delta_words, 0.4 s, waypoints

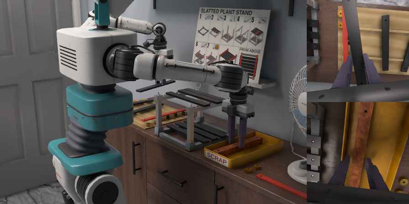R 319 602 1510, 0 100 0, 58 0 -81, 42. L 27 454 1961, 0 100 0, -75 1 67, 29. Base. Camera 642, -1 27 96, 100 2 0

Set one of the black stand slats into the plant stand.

R up 57 tipaway 0 L right 8 up 56 near 54 cw 15 close 28 B500500500
